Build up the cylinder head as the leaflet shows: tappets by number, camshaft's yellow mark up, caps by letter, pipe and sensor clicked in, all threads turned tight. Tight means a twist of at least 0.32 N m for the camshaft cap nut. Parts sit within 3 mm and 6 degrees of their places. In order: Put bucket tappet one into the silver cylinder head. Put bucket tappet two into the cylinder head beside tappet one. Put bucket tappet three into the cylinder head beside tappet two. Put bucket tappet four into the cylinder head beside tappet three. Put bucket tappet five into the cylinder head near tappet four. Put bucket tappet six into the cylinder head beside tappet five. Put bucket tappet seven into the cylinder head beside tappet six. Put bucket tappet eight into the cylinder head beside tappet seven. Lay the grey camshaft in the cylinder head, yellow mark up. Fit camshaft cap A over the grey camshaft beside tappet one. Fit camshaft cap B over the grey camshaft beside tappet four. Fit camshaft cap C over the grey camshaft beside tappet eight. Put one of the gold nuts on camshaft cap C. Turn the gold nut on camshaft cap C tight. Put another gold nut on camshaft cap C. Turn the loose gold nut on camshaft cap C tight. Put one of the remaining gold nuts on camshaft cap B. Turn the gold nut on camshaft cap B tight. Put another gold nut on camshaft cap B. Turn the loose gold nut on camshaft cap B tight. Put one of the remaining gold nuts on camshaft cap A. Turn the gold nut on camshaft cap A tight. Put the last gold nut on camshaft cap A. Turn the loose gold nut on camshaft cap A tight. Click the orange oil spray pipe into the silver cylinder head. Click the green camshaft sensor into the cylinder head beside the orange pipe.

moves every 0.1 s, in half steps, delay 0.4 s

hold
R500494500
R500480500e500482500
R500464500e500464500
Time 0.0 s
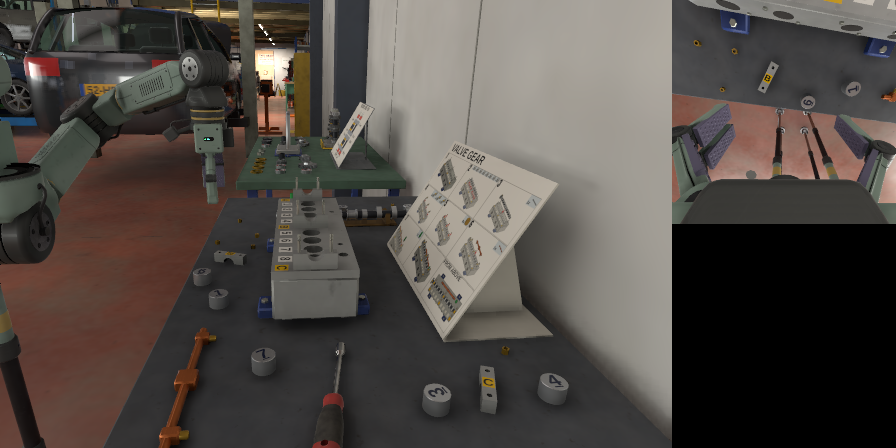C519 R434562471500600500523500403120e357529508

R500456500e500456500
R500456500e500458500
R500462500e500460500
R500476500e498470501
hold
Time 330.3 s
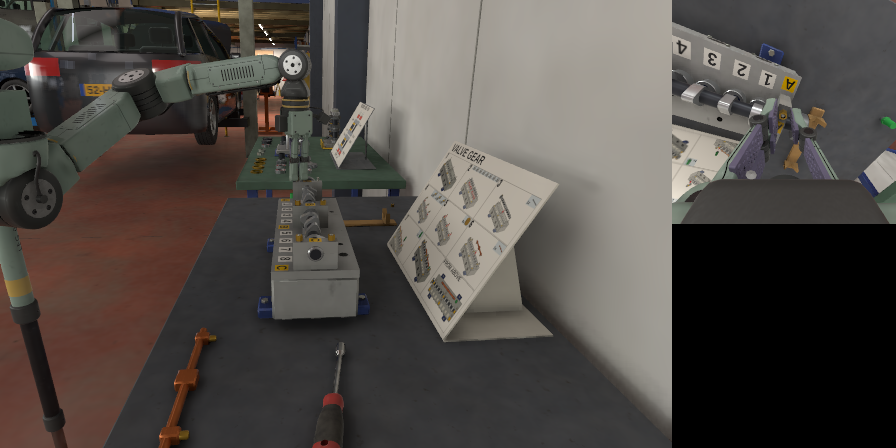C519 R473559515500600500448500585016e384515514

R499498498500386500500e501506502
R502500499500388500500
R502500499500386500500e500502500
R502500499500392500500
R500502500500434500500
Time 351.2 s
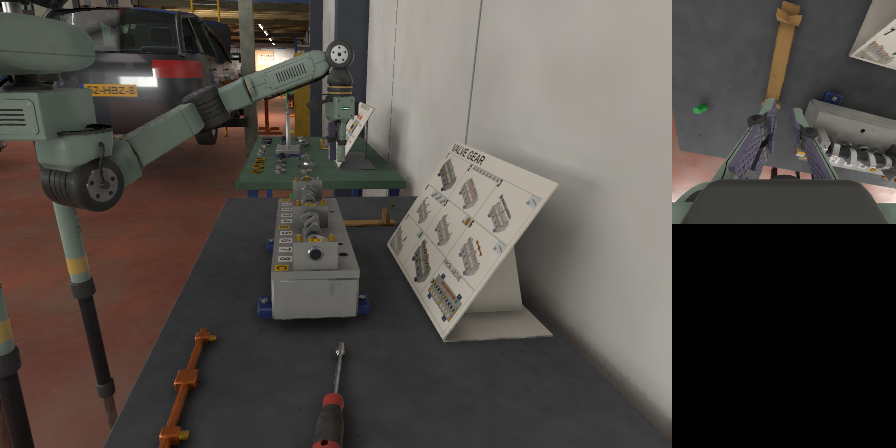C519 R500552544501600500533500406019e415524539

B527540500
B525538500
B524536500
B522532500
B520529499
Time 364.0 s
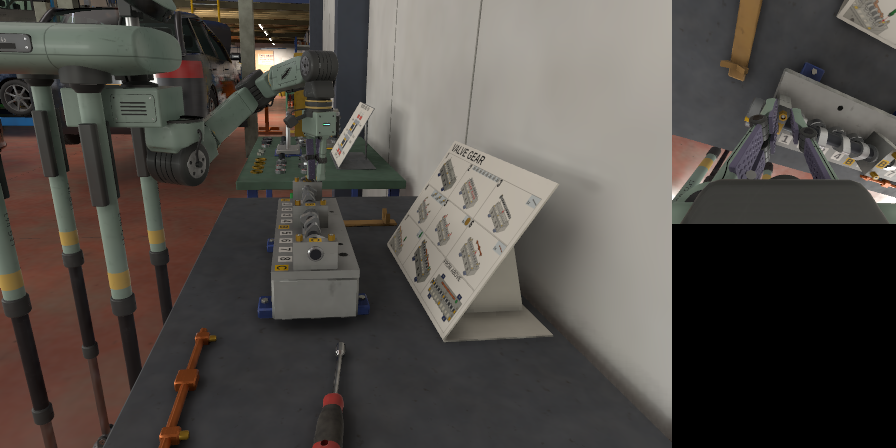C519 R486559516500600500555500417016e438515590

R500500500500386500500e498500501
R498500501500386500500e496494500
R498500501500386500500e498498501
R500500500500386500500e503504501
R500500500500386500500e505510502
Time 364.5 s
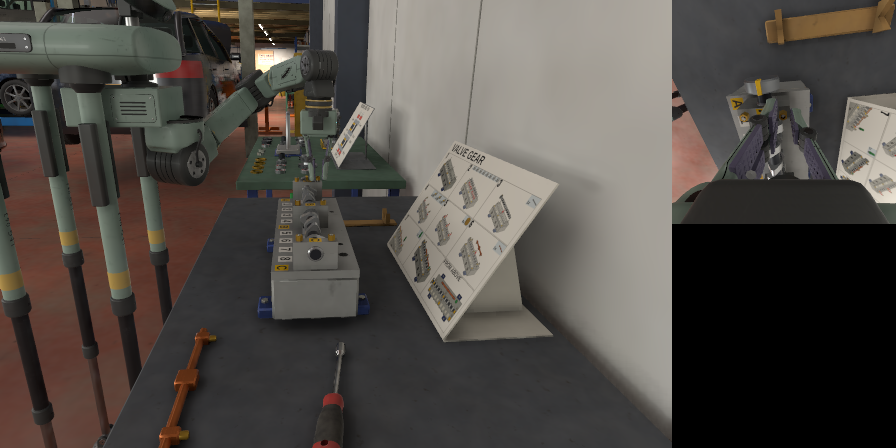C519 R487559516500600500599500511016e438515590

R498500501500386500500e498500501
R498500501500386500500e496494500
R500500500500386500500e500500500
R500500500500384500500e500502500
R500500500500384500500e500502500
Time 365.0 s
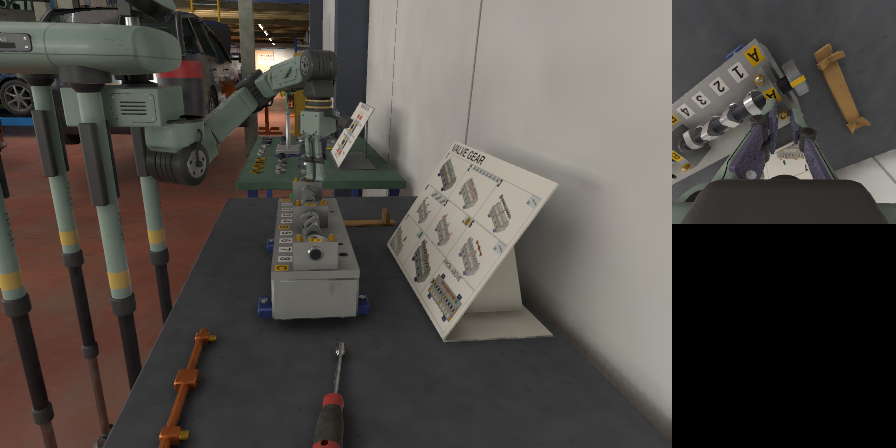C519 R486559516500600500535500594016e438515591

R499500498500388500500e503502501
R499500498500384500500e499496498
R499500498500386500500e495492498
R500500500500410500500e495492498
R500500500500456500500
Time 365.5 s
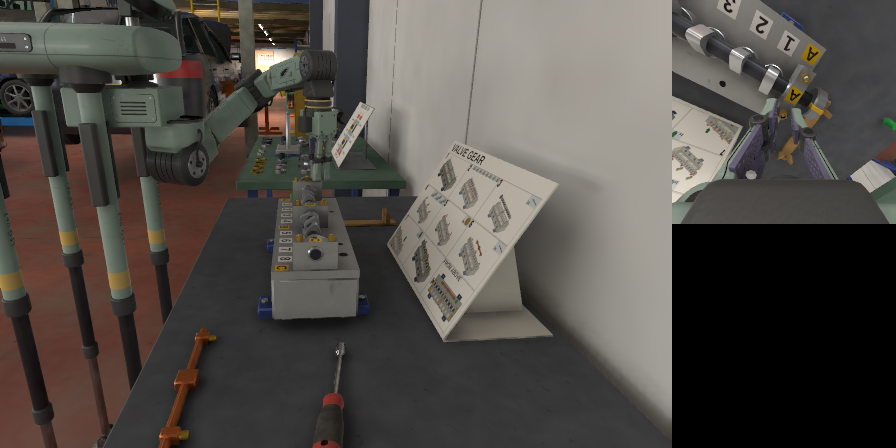C519 R486559517500600500434500575016e437515591

hold
hold
R500500500500502500484
hold
hold
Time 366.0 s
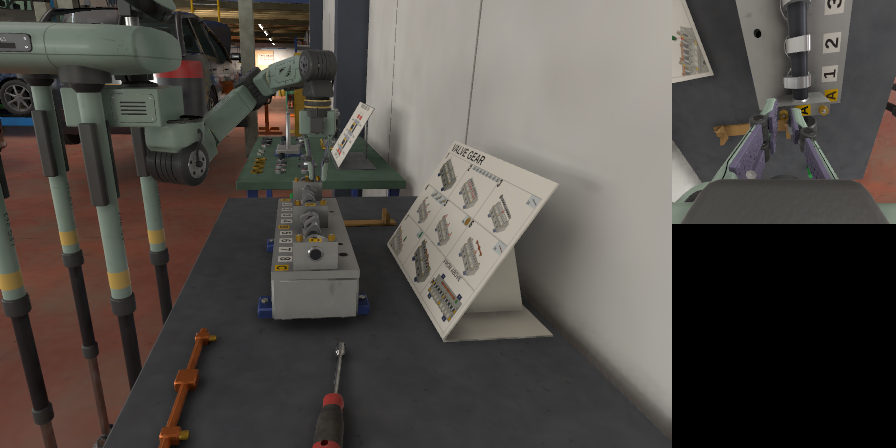C519 R486559516500600500400500501016e436513590

hold
hold
hold
hold
hold
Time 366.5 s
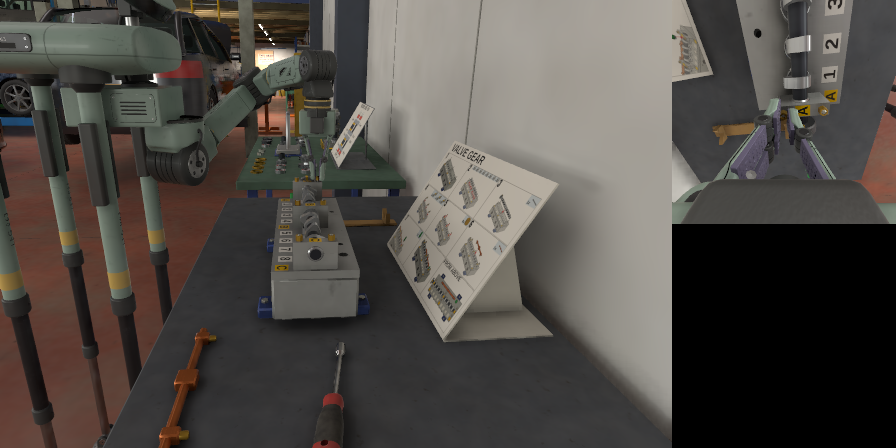C519 R486559516500600500400500501008e436513590

R500500500500508500500
R500500500500548500500
R501500502500590500500e537556510
R501500502500610500500
R501500502500612500500e520532503
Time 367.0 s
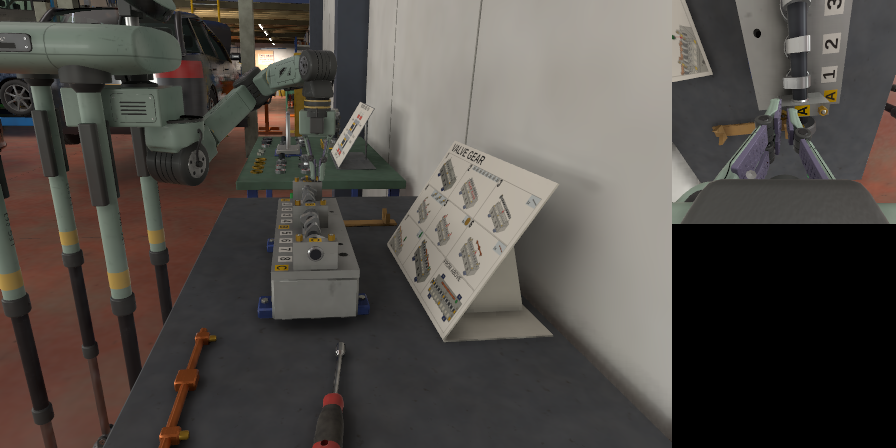C519 R486559516500600500400500501006e436513590

R503500501500616500500e500502500
R503500501500612500500e496494500
R503500501500616500500e504506500
R502500499500614500500e504506500
R502500499500614500500e497494499
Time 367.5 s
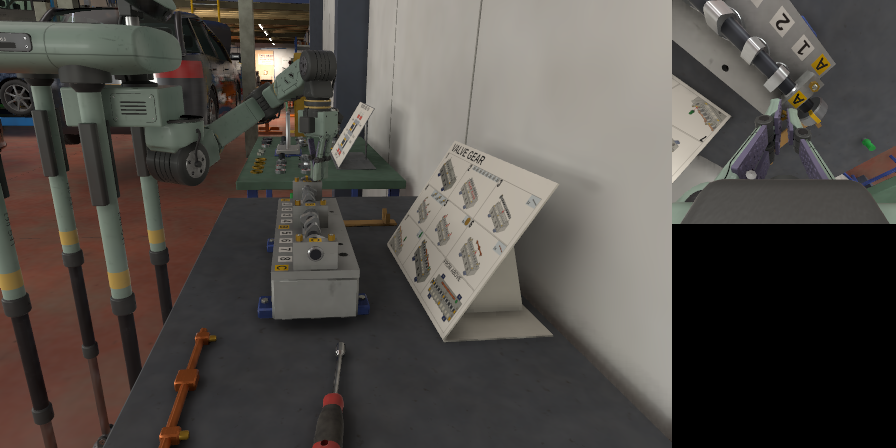C519 R486559516500600500431500572006e443523592

R502500499500614500500e497494499
R502500499500616500500e504506500
R502500499500614500500e504504500
R502500499500614500500e497494499
R500500500500614500500e497494499
